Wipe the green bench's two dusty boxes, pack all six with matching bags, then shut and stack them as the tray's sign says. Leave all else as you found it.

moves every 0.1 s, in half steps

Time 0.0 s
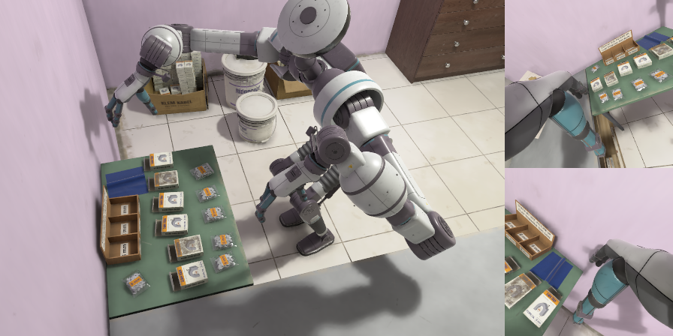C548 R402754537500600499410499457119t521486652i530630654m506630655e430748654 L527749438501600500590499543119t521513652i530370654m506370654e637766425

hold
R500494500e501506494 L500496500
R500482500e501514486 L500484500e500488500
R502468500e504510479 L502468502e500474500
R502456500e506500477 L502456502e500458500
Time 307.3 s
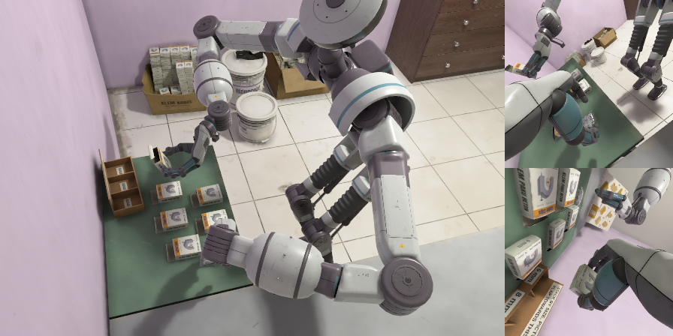C548 R435765492406517470530500405062t522516653i530598655m506598655e463737645 L488789423499600500509500400044t520486651i522398652m509446593e592730365

R513500451 L502572500
R517500438e467514433 L502584500
R514500444e470508440 L500564498t502500499i500502497
R510498466e482506459 L500538500t502497495i500503495
L500516502t501498501i500503500m500500499
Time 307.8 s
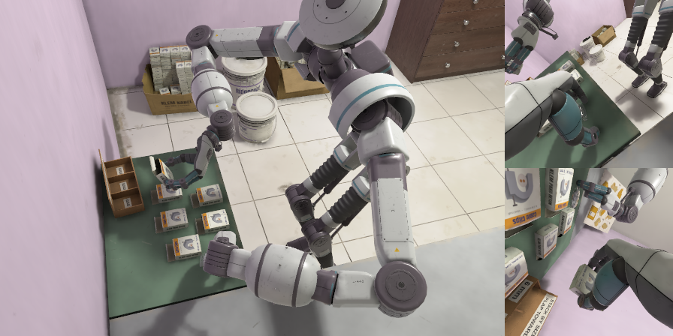C548 R438765479406517470530500405062t522516653i530598655m506598655e457740632 L488805423500600501509501400041t522484648i522401648m509446593e592735366

L500500502498500500500t501500500i500500498m500499500
R500500502 L500500502t501497494i501503493m500499500
L500506500t501495489m500500501
L500510498i502503492
L500510500t501496492i502504493
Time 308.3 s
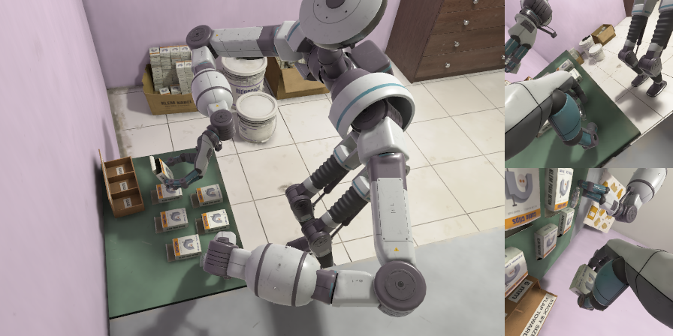C548 R438765480406517470530500405062t522516653i530598655m506598655e457740632 L488806423500600500509500400033t523479639i524405639m509446593e591736366

L500508500t501496493i501504494
L500510500t500499500i500501500m500500499
L500512500t500498500i500502500m500500497
L500512500t500499498i500502499m500500499
L500512500t501497496i501503498m500500501
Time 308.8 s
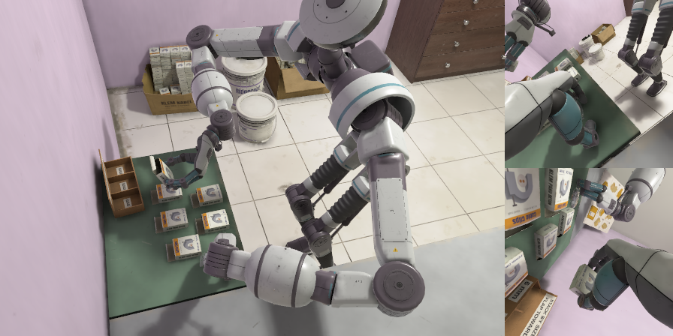C548 R438765480406517470530500405062t522516653i530598655m506598655e457740632 L488809423500600500509500400027t524475634i525410635m509446592e591737367

L500508500t501497498i501503499
L500506500t500497500i500503500
Li499500500
Lt500498500i500502500m500500499
Lt501495499i501504499m500500496
Lt501493498i501507498
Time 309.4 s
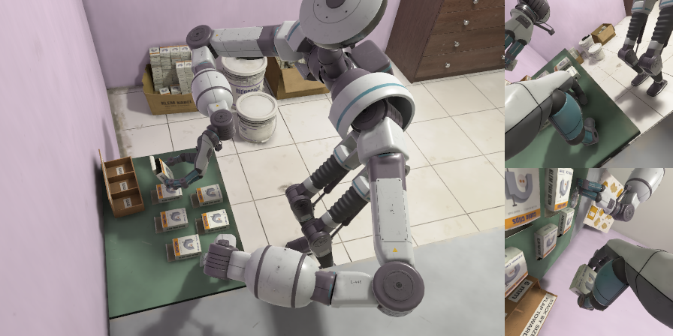C548 R438765480406517470530500405062t522516653i530598655m506598655e457740632 L488810423500600500509500400021t524471633i525414635m509445592e591737367

Lt501493498i501507498m500500496
L500494500t499503501i499497502m500500503
L500464500t499505501i499494502
L498430500500500502500e504468491
L491404504498500509500
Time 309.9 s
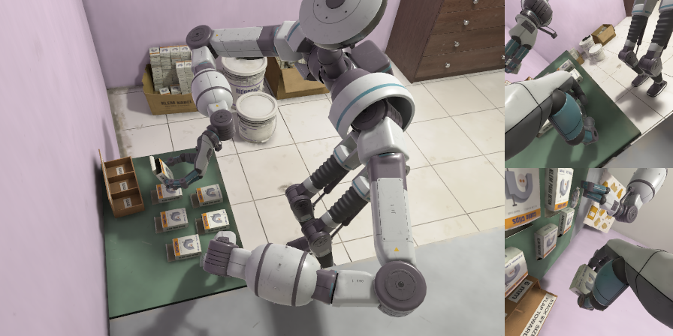C548 R438765480406517470530500405062t522516653i530598655m506598655e457740632 L488806423500600500509500400020t524470633i525414635m509446592e592735366

L481398510497498517500
L468410516495498527500
L459428518492496534500
L455440521491496538500
L455442519491496538500
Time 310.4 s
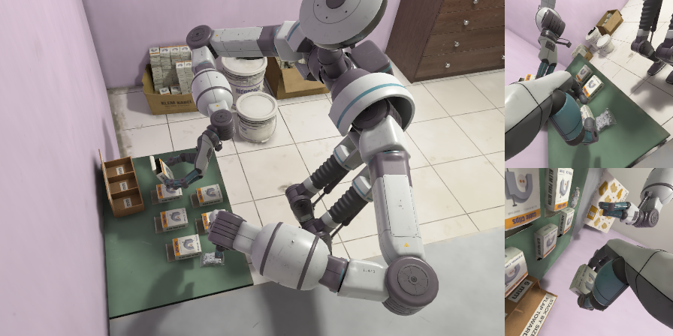C548 R438765480406517470530500405062t522516653i530598655m506598655e457740632 L479782427476597493512496401021t524471633i525413635m509445593e594728364

L455444521491498540500
L455444521491498540500
L455444521491498540500
L455446519491496540500
L453446519491496540500e500494500
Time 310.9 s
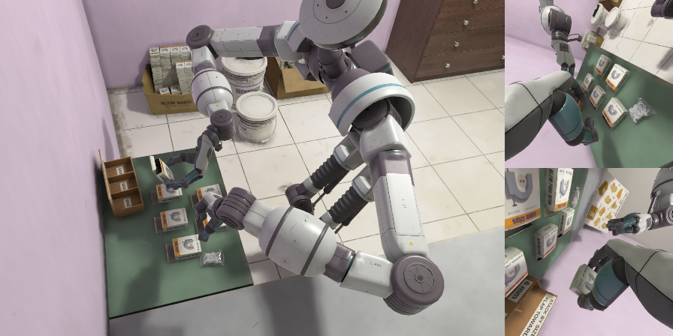C548 R438765480406517470530500405062t522516653i530598655m506598655e457740632 L466767431446583485516493402021t524471633i525413635m509445593e596726364

L453446521491498540500e500494498
L453446521491498540500
L453448521491496540500
L453448521491496540500
L451450519491498540500
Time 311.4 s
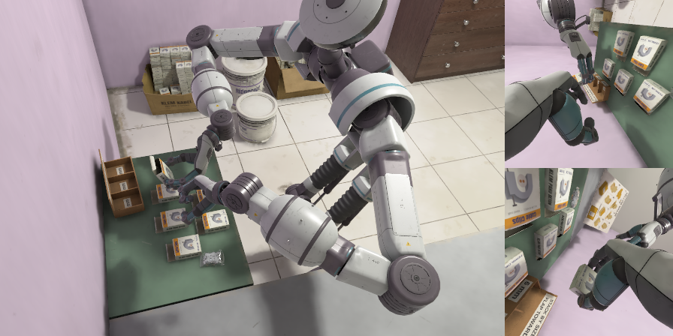C548 R438765480406517470530500405062t522516653i530598655m506598655e457740632 L452752436422558477522492403021t524471633i525413635m509445593e593727364

L451450521489498541500
L450452528491496538500
L454468545494496532500
L457486565496498521500
L465502576496500511500
